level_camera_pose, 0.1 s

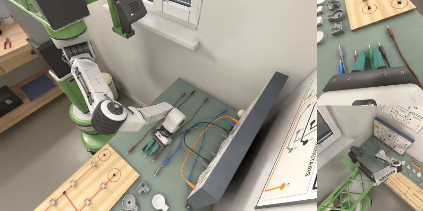R -61 809 289, -59 64 -49, -63 0 77, 23. Base. Camera 1691, -2 81 58, 100 2 0
R485702322441564451437500577023 B500500500

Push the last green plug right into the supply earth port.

R485703322440564452437500577023
